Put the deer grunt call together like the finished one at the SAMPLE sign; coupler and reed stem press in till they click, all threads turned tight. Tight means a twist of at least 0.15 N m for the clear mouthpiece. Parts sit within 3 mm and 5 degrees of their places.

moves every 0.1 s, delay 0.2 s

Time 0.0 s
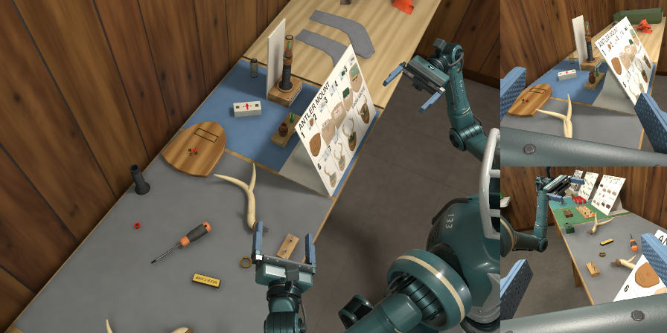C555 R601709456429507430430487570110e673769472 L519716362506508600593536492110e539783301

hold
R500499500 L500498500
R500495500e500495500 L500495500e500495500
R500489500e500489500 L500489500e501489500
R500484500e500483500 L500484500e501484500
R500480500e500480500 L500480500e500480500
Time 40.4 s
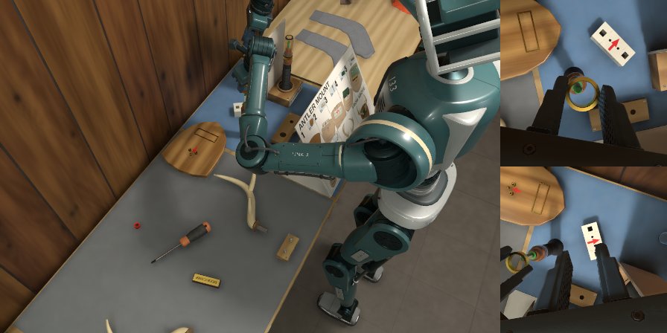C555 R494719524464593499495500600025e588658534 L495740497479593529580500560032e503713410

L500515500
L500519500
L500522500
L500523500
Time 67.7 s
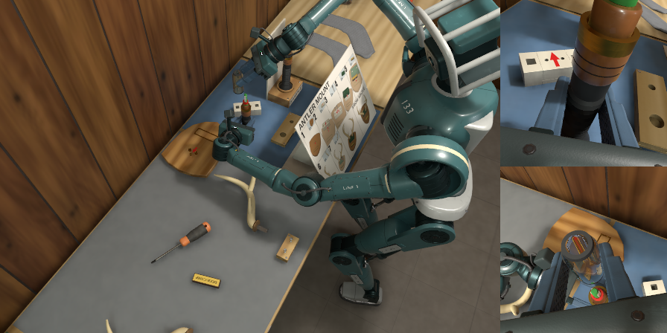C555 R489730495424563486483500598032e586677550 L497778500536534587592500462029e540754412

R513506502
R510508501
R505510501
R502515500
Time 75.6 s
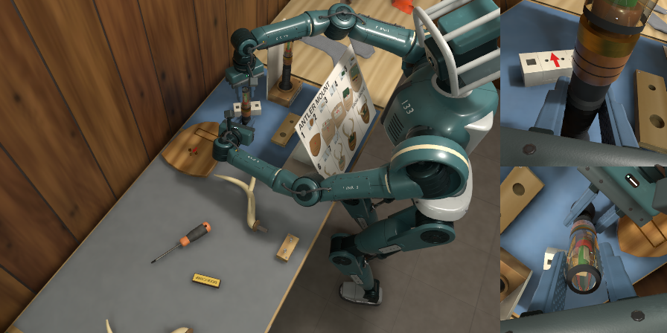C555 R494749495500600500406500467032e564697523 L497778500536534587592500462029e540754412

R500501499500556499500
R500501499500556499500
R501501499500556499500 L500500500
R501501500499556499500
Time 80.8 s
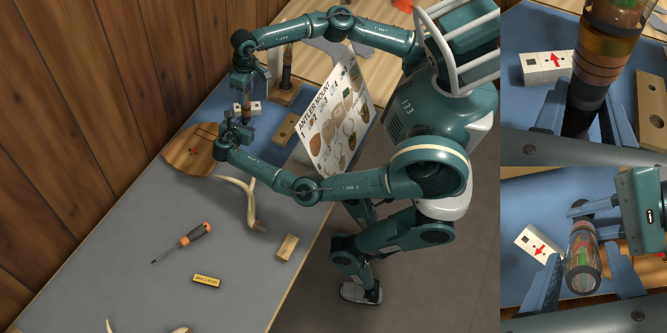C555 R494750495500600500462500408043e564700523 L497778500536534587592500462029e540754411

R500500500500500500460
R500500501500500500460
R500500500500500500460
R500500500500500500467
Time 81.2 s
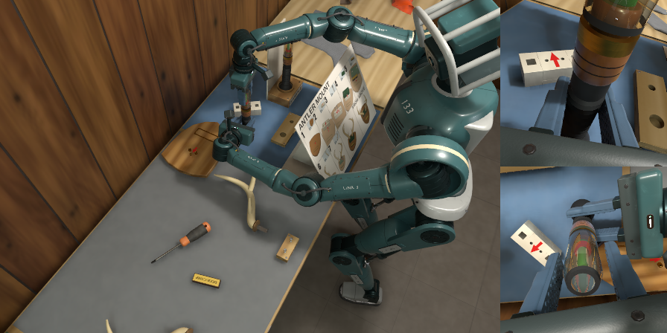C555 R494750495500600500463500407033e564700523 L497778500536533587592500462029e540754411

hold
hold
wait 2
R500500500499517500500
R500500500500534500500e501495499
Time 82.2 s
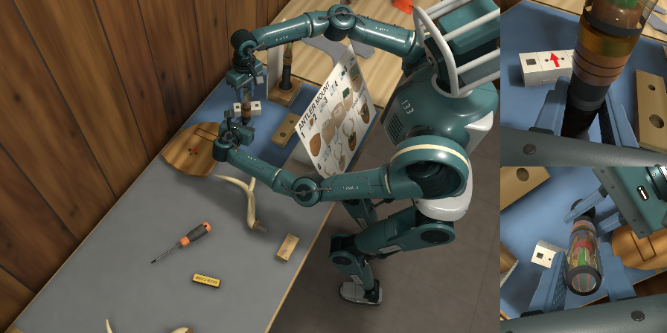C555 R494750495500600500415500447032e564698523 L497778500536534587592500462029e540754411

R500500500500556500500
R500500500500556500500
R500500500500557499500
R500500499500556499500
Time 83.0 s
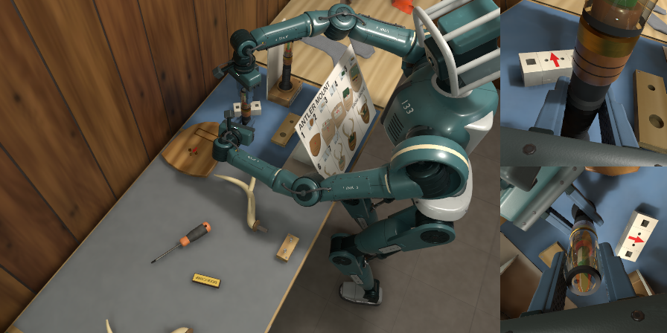C555 R494750495500600501456499590032e565696522 L497778500536534587592500462029e540754411

R500500499499556499500
R500500499499556499500
R500500499499556499500
R500500499499556500500
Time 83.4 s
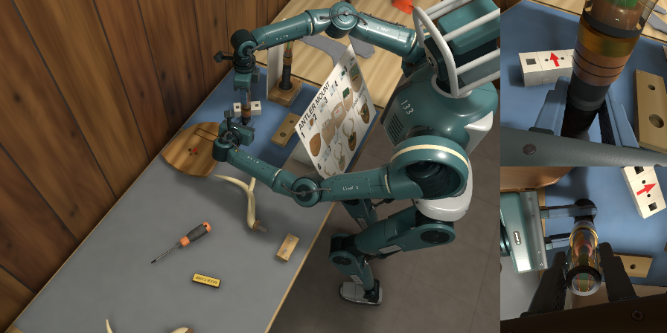C555 R494750495500600501537500593032e565695521 L497778500536534587592500462029e540754411

R500500499500556500500
R500500499499556499500e501495496
R500500499499556499500
R500500500500556500500
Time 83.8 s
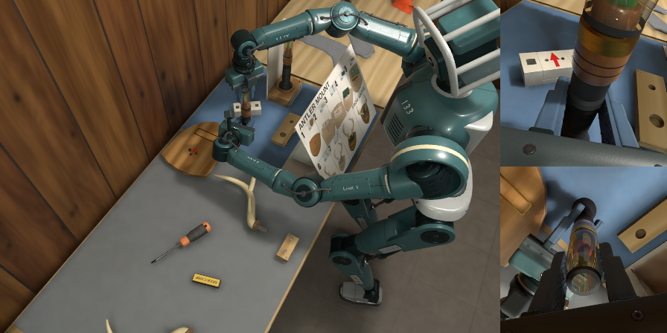C555 R494750495500600500594500535032e565693520 L497778500536533587592500462029e540754411

R501500500500556500500
R500500500500555499500
R500500499500549499500
R500500499500541499511
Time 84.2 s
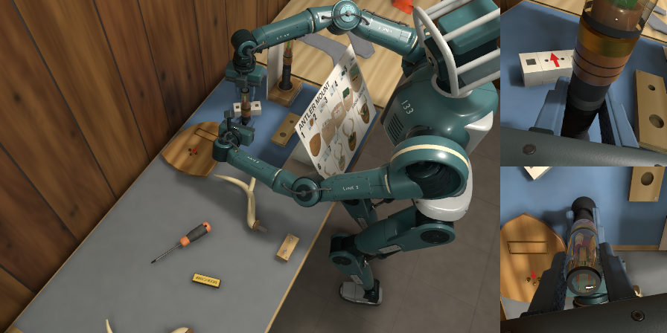C555 R494750495500600500589500454032e566691519 L497778500536533587592500462029e540754411

R501500499499524499500
hold
R500500501500501500500
R500500501500497500500
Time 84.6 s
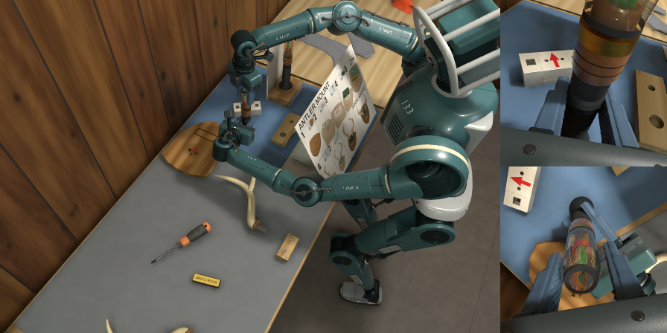C555 R494750495500600500565500424043e566691518 L497778501536534587592500462029e540754411

R500500501500483500500
R500500501500467500500
R500501500500455501500
R500500500499448501500
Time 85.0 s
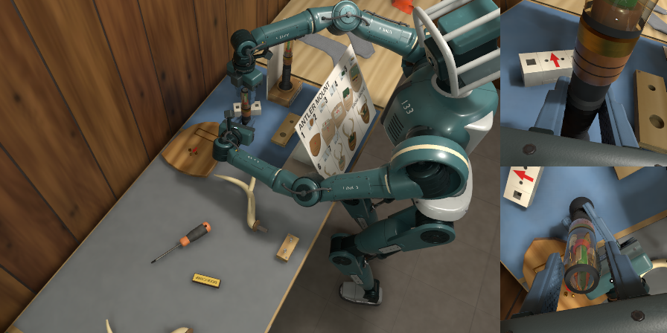C555 R494750495500600500582500442043e565691518 L497778501536533587592500462029e540754411

R500500500500444500500
R500500500500444500500
R500500500500444501500
R500500501500444501500e500501503
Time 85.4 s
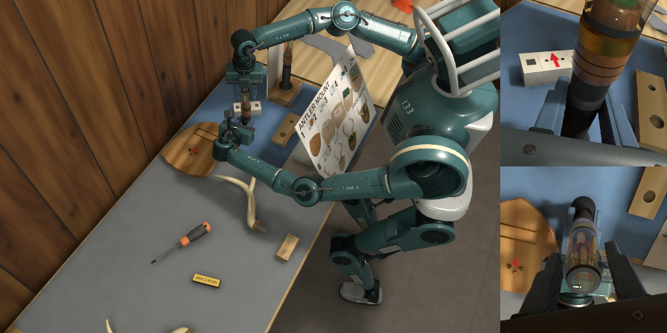C555 R494750495500600500598500519043e565693520 L497778500536533587592500462029e540754411

R500500500500444500500
R500500499500444500500
R500500500499444501500
R500500501499444501500
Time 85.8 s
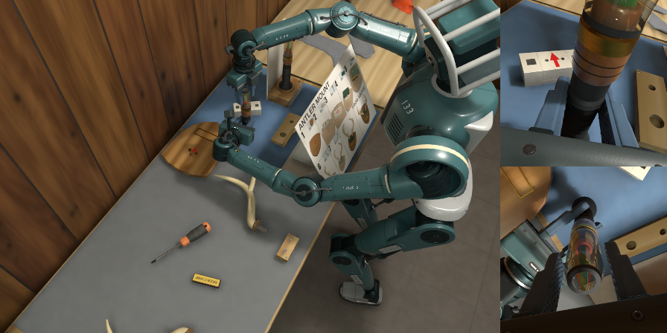C555 R494750495500600500552500586043e565695521 L497778500536533587592500462029e540754411

R500500501500444500500
R500501499500444500500
R500500499500444501500
R500500500500444501500
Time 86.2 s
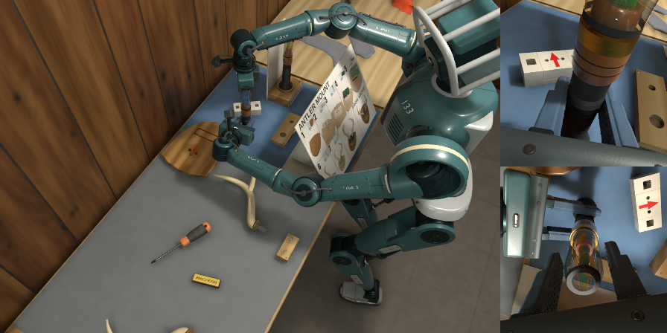C555 R494750495500600500471500596043e564696522 L497778500536534587592500462029e540754411

R500500501500444500500e500500499
R500500500499444500500
R499500500499444501500
R500501500500444501500
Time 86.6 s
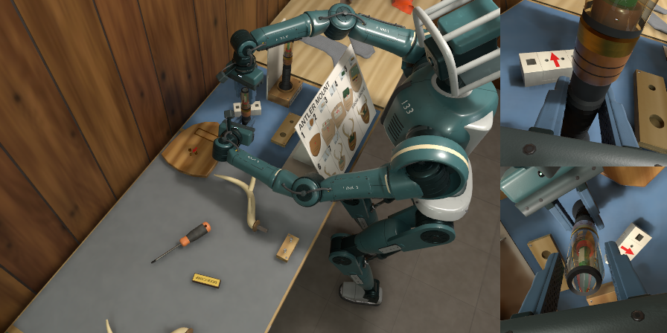C555 R494750495500600500406500533043e564697522 L497778500536533587592500462029e540754411

R500500500500444500500
R500499500500444500500
R500500500500444500500
R500501500500445500500
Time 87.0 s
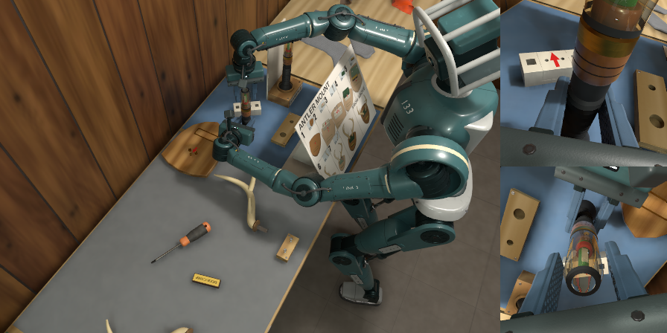C555 R494750495500600500408500461043e564698523 L497778500536534587592500462029e540754411

R500500500499450500500
R500500500499459501500
R500500501500476501500
hold
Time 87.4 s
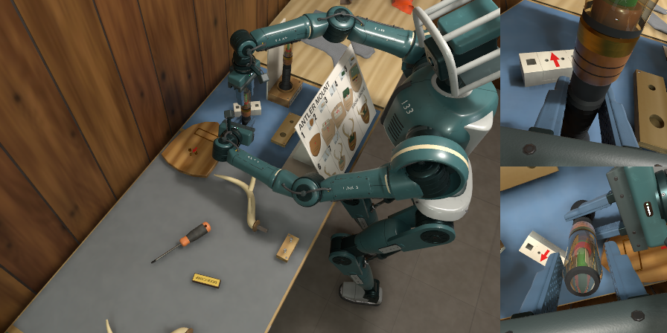C555 R494750495500600499461499408043e564700523 L497778500536534587592500462029e540754411

hold
R500500499500500500460
R500500500500500500460
R500500500500500500460
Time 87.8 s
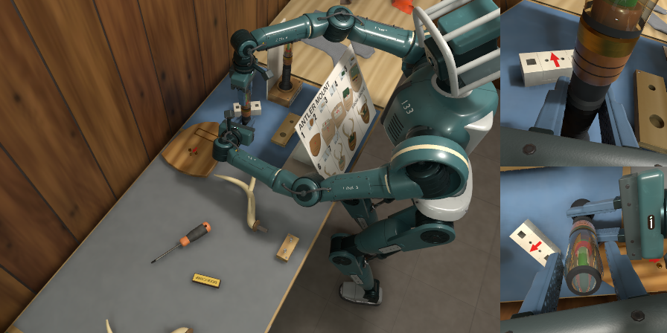C555 R494750495500600500464500407043e564700523 L497778500536534587592500462029e540754411

R500500500500500500466
hold
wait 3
R500500500500517500500
R500500500500535500500
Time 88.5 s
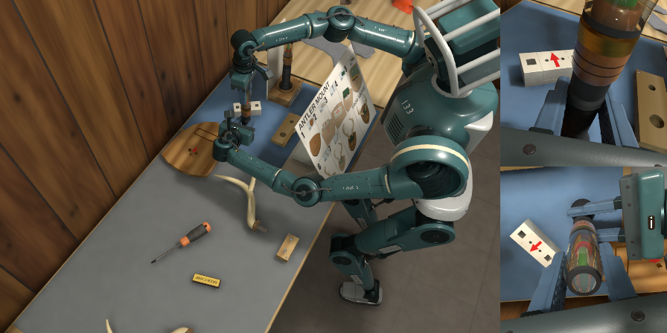C555 R494750495500600500464500407032e564700523 L497778500536533587592500462029e540754411

R500500500500546499500
R500500500500552499500e501495497
R500500500500556499500
R500500500500556500500
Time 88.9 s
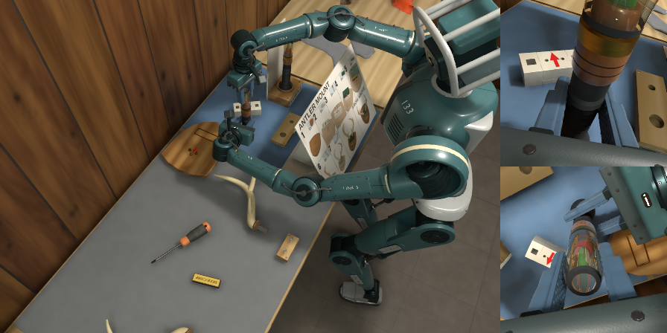C555 R494750495500600500422500437032e564699523 L497778500536534587592500462029e540754411

R500500500500556500500
R500500500500556499500
R500500499500556499500
R501500499500556499500
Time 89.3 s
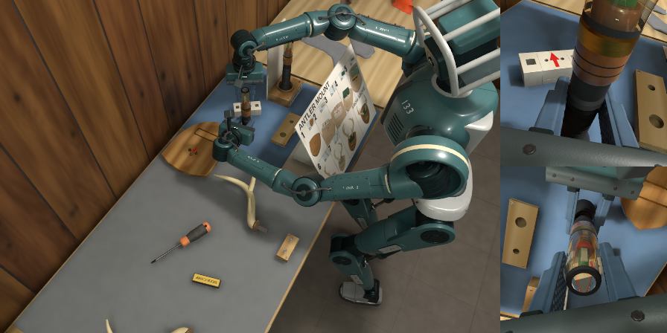C555 R494751495500600500404500526032e564697522 L497778500536534587592500462029e540754412

R501500499500556499500
R501500500499556499500
R501500499499556499500
R500500499499556499500e502495497
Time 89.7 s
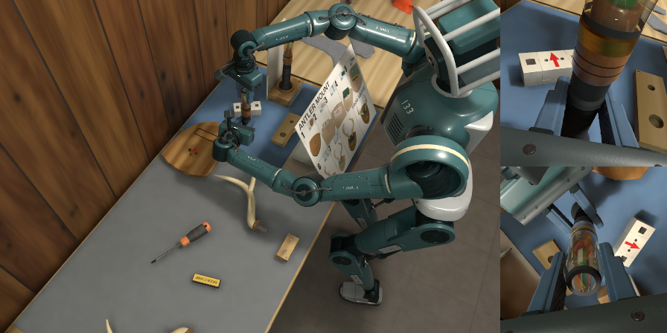C555 R494751495500600501446499584032e564696522 L497778500536533587592500462029e540754411

R500500499499556499500
R500500499499556499500
R500500499499556499500
R500500499499556500500
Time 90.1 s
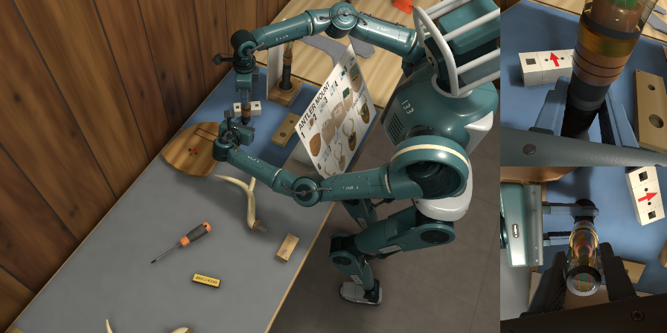C555 R494751495500600500536500593032e565695521 L497778500536534587592500462029e540754411

R500500499500556500500
R500500499499556499500
R500500499499556499500
R500500500500556500500
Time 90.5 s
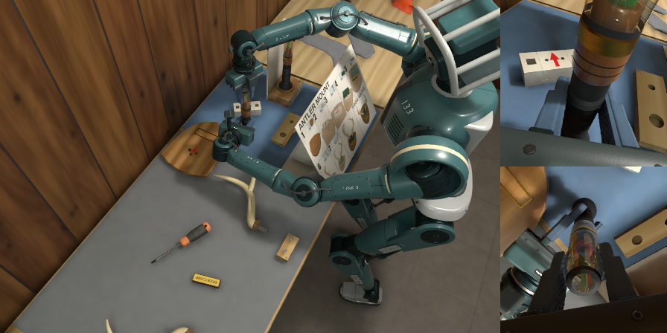C555 R494751495500600501589500545032e565693520 L497778500536533587592500462029e540754411

R501500500500556500500
R501500500500555499500e501494495
R500500499500550499500
R500500499500541499511
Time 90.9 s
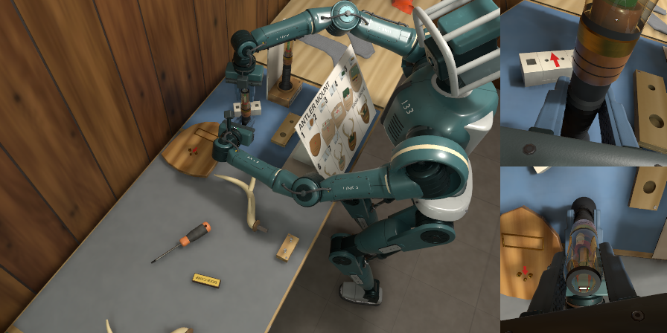C555 R494751495499600500593501464032e566691519 L497778500536533587592500462029e540754411

R501500499499525499500
hold
R500500501
R500500501500497500500
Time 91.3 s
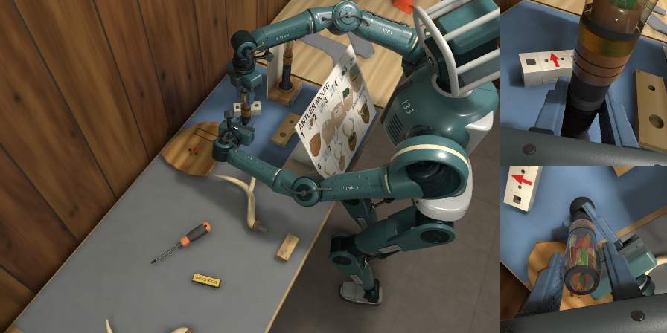C555 R494751495500600500565500424043e566691518 L497778501536534587592500462029e540754411

R500500500500483500500
R500500500500466501500
R500500501500454501500
R500500501500448500500
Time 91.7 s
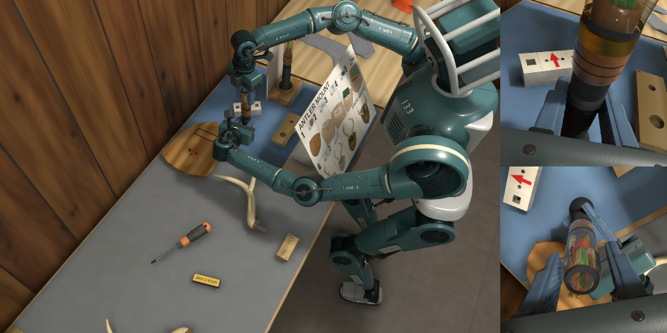C555 R494751495500600500577500436043e566691519 L497778500536533587592500462029e540754411

R500500500500445500500
R500500499500444501500
R500500500500444501500
R500501501500444500500
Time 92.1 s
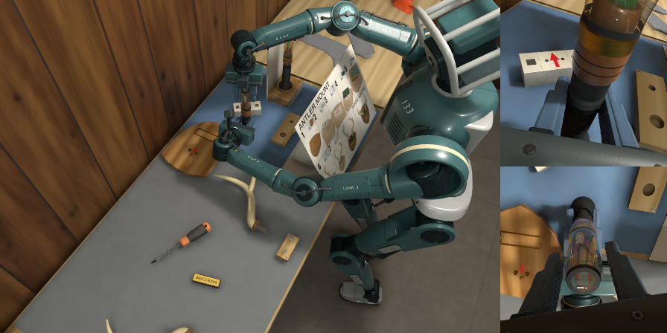C555 R494751495500600500600500509043e565693520 L497778500536533587592500462029e540754411

R500500501500444500500
R500500500499444500500
R500500500499444501500
R499500500500444501500
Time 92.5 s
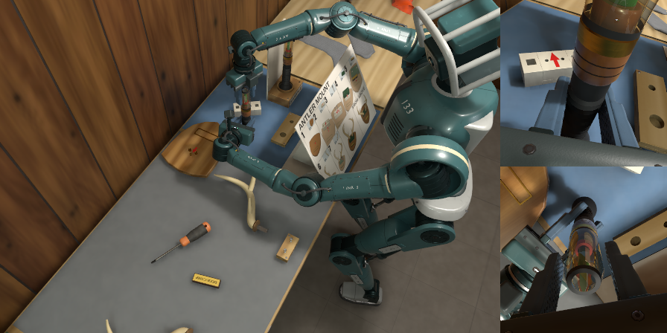C555 R494751495500600500560500580043e565695521 L497778500536534587592500462029e540754411

R500500500500444501500e500500500
R500500499500444500500
R500499500500444501500
R500500500499444501500
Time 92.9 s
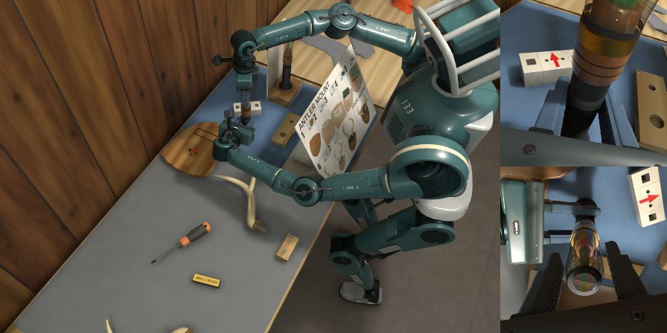C555 R494751495500600500481500598043e565696522 L497778500536534587592500462029e540754411

R500500501500444500500
R500501500500444500500
R500501499500444500500
R500500500500444501500
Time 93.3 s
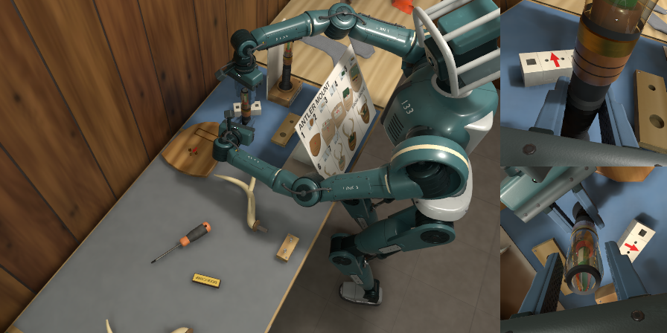C555 R494751495500600500414500551043e564698522 L497778500536534587592500462029e540754411

R500499500499444501500
R500500501499444500500
R500501500500444500500
R500501500500445500500
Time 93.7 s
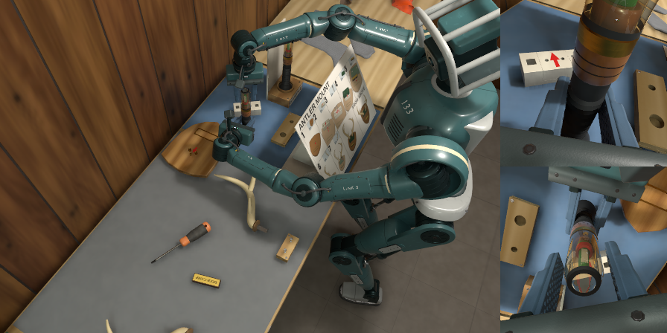C555 R494751495500600499404500471043e564699523 L497778500536534587592500462029e540754411

R500500500500450500500
R500499500500458501500
R500500500500475501500
hold
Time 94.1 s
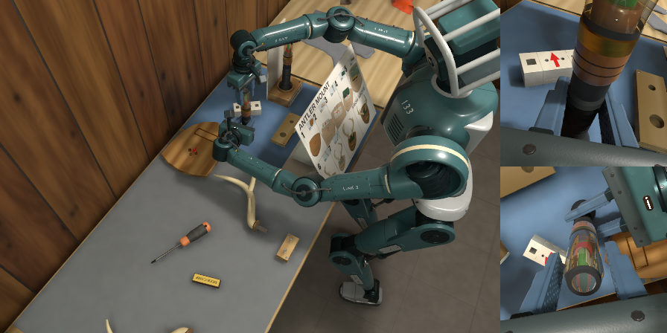C555 R494751495500600500452500412043e564700523 L497778500536534587592500462029e540754411

hold
R500500499500500500460
R500500500500500500460
R500500500500500500460e500496498
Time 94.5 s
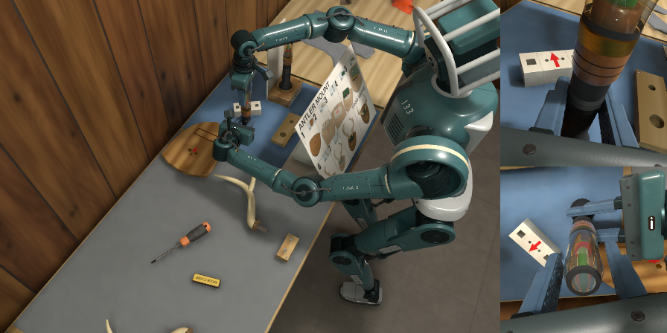C555 R494751495500600500465500406043e564700524 L497778500536534587592500462029e540754411

hold
hold
hold
hold
